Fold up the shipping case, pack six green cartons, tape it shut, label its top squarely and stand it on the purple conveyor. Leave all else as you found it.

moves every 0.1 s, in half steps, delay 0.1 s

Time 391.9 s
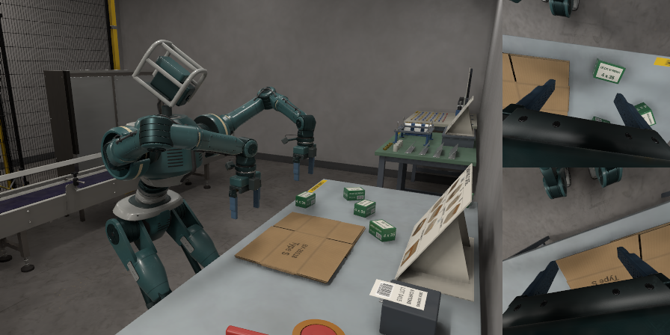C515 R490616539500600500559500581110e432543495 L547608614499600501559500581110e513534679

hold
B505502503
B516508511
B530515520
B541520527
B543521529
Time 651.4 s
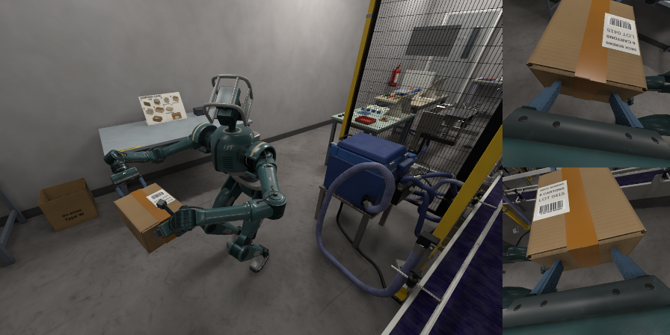C531 R368654440557566451434500425090e356649532 L421654395444566550566499575090e523625393

B503504511
B502503508
B501503506
hold
B501501502
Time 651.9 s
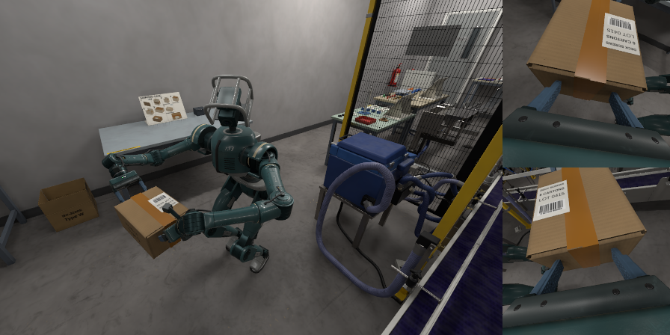C531 R372654434558566453437500423090e357649526 L426654391442566548563499578090e527625393

B501501502
B501502505
B502503508
B502504510
B503505512
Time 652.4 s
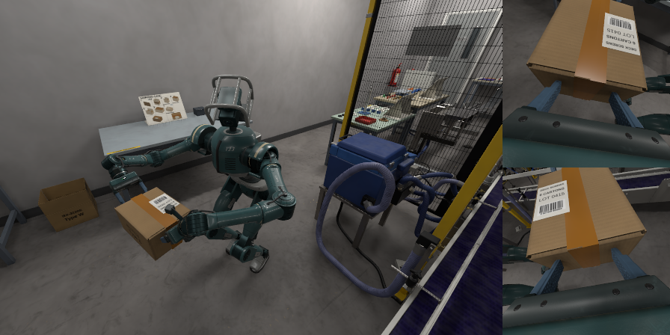C531 R373654432559566453438500422090e357649523 L428654389441566547562499578090e529625393

B503506514
B504506516
B504507516
B504507517
B503507516
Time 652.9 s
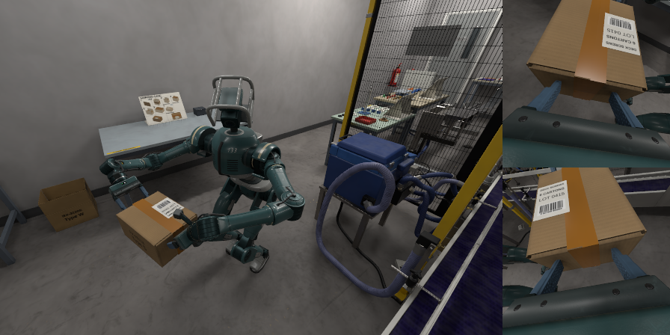C531 R380654421562566457442500418090e359649511 L437654382439566543557499582090e539625392

B503506516
B503506515
B503505514
B503505511
B502504509
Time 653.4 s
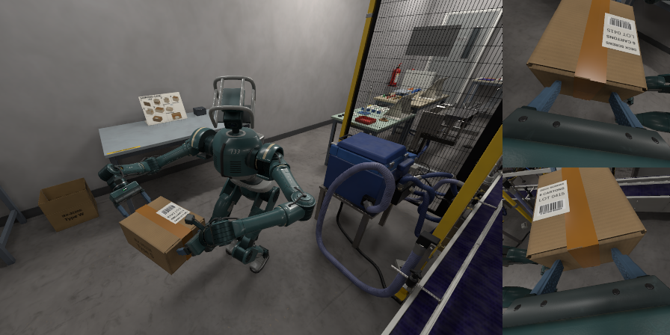C531 R387654412564566461447500415090e360649501 L446654377436566540552499585090e547625392

B502503507
hold
B500500501
B500501502
B501502505
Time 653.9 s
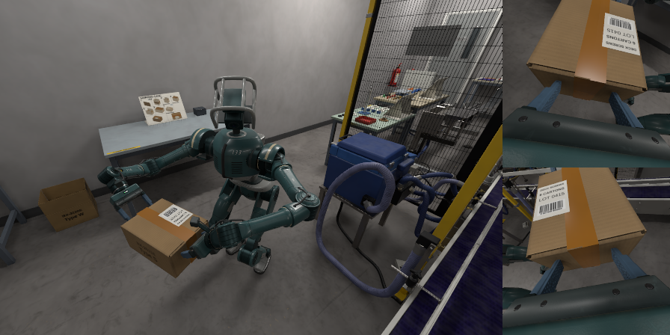C531 R389654410565566462449500414090e361649498 L449654375435566539551499586090e549625392

B502503507
B502504510
B503505512
B503506514
B504506515
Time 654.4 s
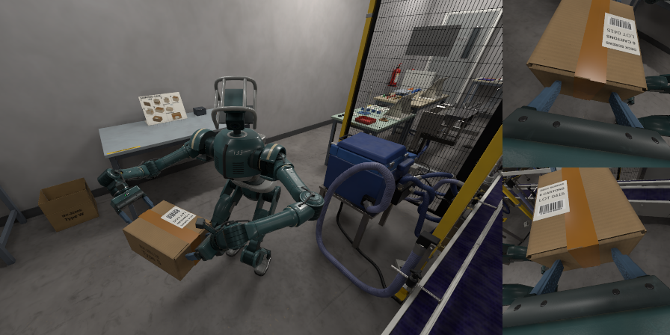C531 R393654405566566464451500413090e362649493 L454654373434566537548499588090e553625392

B504506516
B504507516
B503507516
B503507516
B503506515
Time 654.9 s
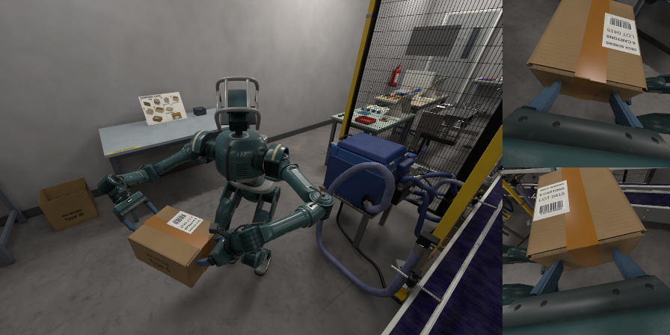C531 R402654396568566468457500410090e365649482 L464654367432566533543499590090e562625393

B503505514
B503505512
B503504510
B502503507
B501502504
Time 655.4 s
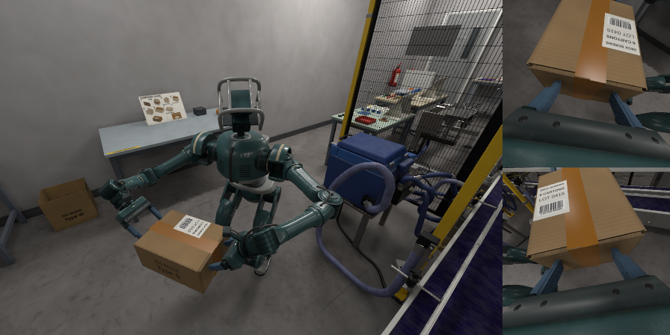C531 R409654389569566471461500408090e368649474 L473654364431566529539499592090e570625394

hold
B500500502
B501501504
B501503507
B502504509
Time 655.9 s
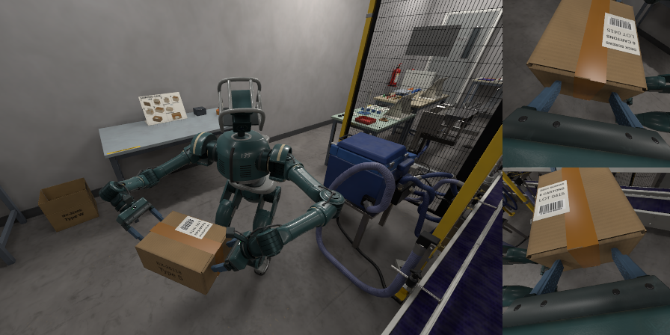C531 R411654388570566472462500407090e370649471 L476654363430566528537499593090e572625395

B503505511
B503505513
B503506515
B504507516
B504507517
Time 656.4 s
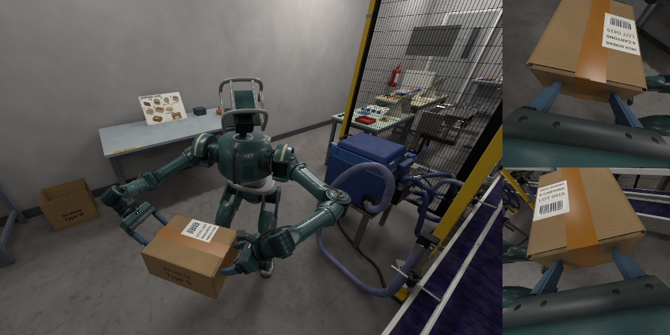C531 R418654382571566475466500406090e373649464 L483654360429566525533499594090e578625396

B504507517
B503506516
B503506515
B503506514
B503505512
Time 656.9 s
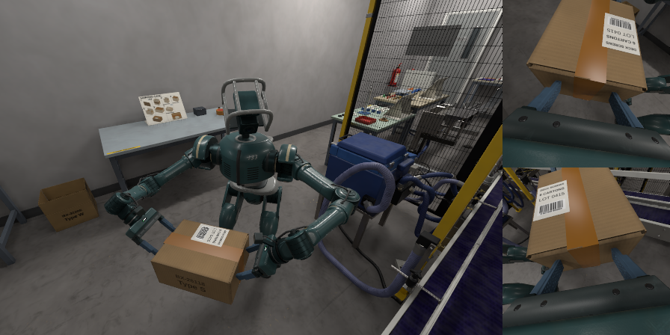C531 R428654375572566480472500404090e378649453 L495654357428566521527499596090e587625399

B502504510
B502503507
B501502505
hold
B501501502
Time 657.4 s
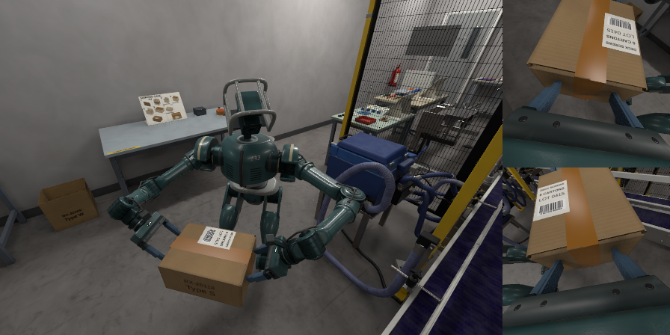C531 R434654371573566482476501403090e381649448 L501654355427566518524499597090e592625400

B502502505
B502504510
B502505513
B503506514
B504506514
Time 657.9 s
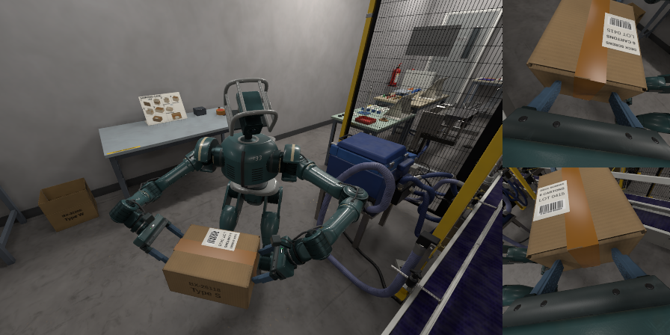C531 R438654368573566484478500402090e383649444 L506654354427566516521499598090e595625401

B503506513
B502504511
B502502507
hold
hold
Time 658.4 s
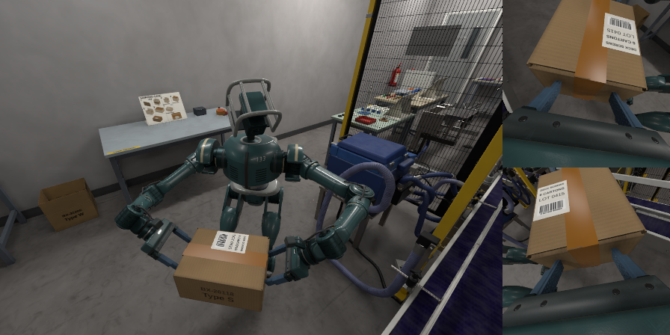C531 R446654364574566487483500402090e388649436 L514654353426566513517499599090e601625404

hold
hold
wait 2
R520492501 B501500502
B502500504
B503501507
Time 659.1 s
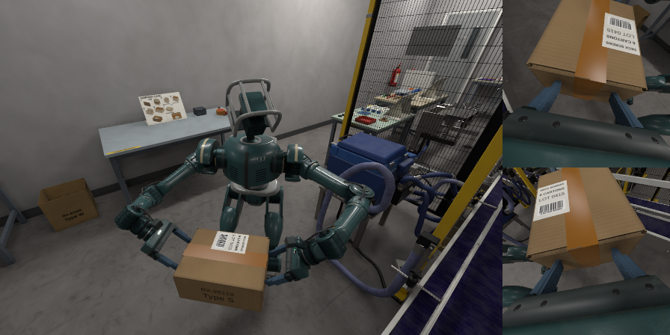C531 R446654363574566487483500402090e388649436 L514654352426566513517499599090e601625404

B503501509
B504501512
B506501513
B507502515
B506502516
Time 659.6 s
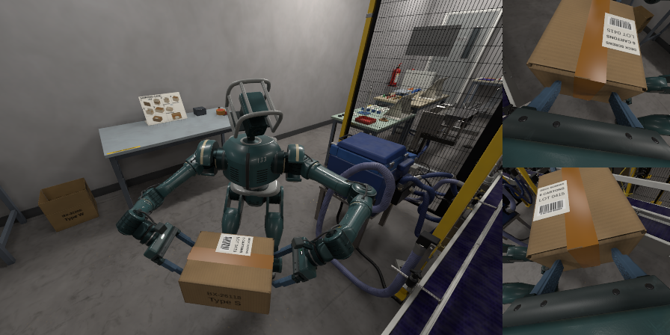C531 R451654359575566490486500401090e390649430 L519654351425566510513499599090e604625405

B506502517
B507502516
B507501516
B506501515
B505501514
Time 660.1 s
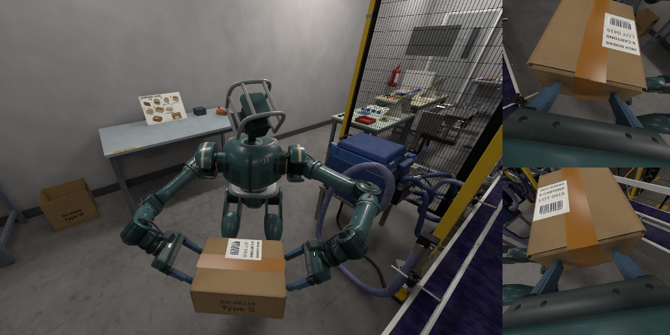C531 R459654352575566495493501400090e394649419 L528654348425566506507499600090e610625408

B505502512
B504501510
B503501508
B502500505
hold
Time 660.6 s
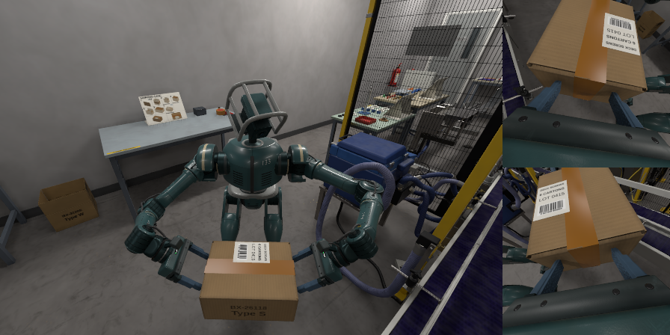C531 R465654348575566498497500400090e397649412 L534654347425566502503499600090e613625410

B501500502
B501501503
B502501506
B503501509
B505501511
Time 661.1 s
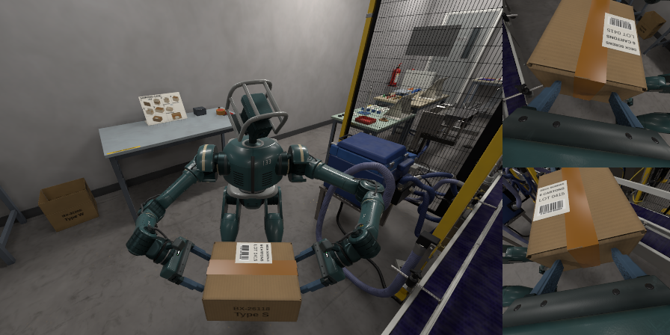C531 R467654347575566499498500400090e398649410 L536654347425566501501499600090e615625411

B506501513
B506501515
B506502516
B506502516
B507502516
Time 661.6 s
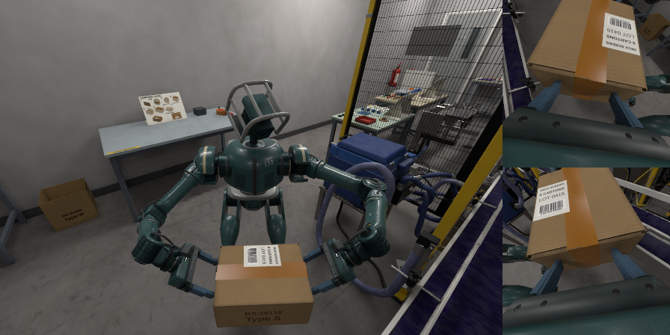C531 R475654342575566503503500400090e403649402 L544654346425566498496499600090e619625414

B507502516
B506501516
B505501514
B505501513
B505501511
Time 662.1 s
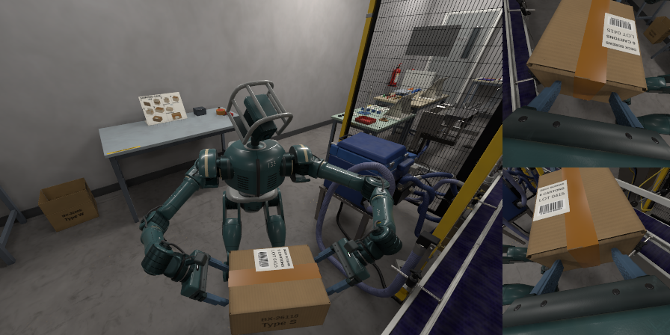C531 R484654337575566508510500400090e409649391 L553654345425566493490499599090e624625418

B504501508
B502501505
B501501503
hold
B501500503
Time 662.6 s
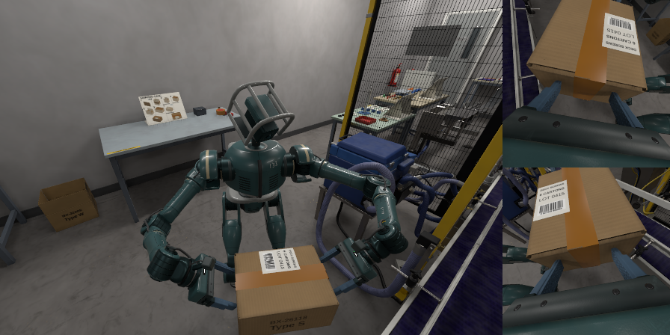C531 R488654335575566509512500401090e411649388 L557654345425566491488499599090e625625419

B502500505
B503500508
B504501510
B505502513
B506502514
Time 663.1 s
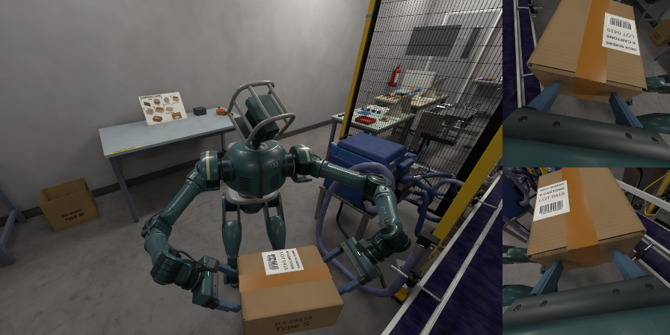C531 R492654334574566511515500401090e415649384 L561654345426566489485499599090e628625422

B506501515
B507501516
B507502517
B507502517
B506502516
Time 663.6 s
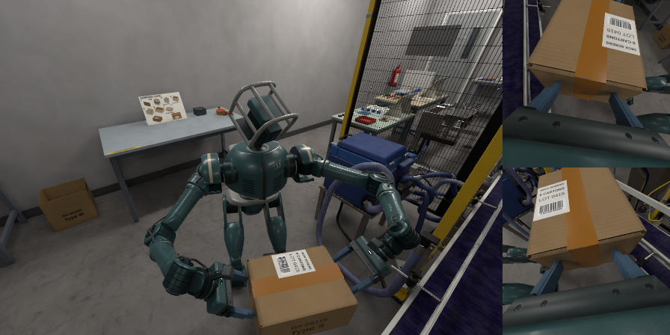C531 R501654330574566515520500402090e420649377 L569654345426566485480499598090e631625425

B506501514
B505501513
B504501511
B503501509
B503501507
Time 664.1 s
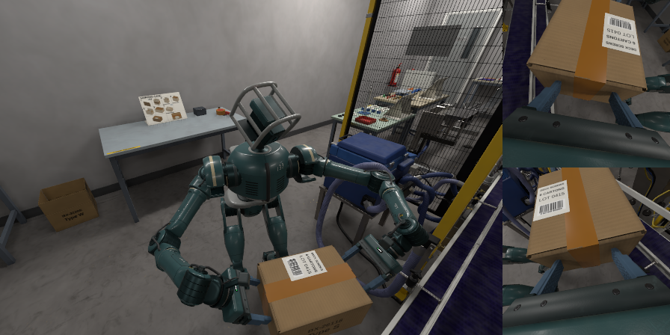C531 R510654327573566519525500403090e426649369 L576654346427566481474499597090e634625429

B502501504
hold
B501500502
B502500505
B503500507
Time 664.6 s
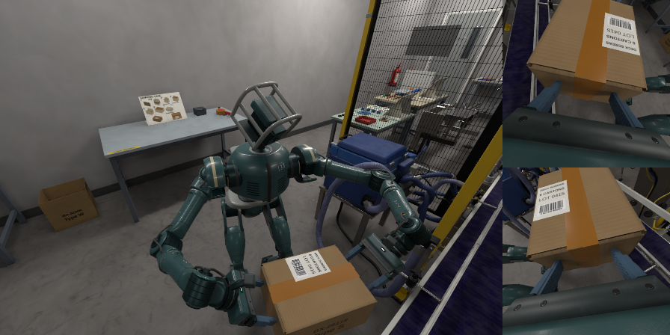C531 R512654327572566520527500404090e429649367 L579654346427566480473499596090e635625430

B504501509
B505501512
B505502514
B506502515
B506502516
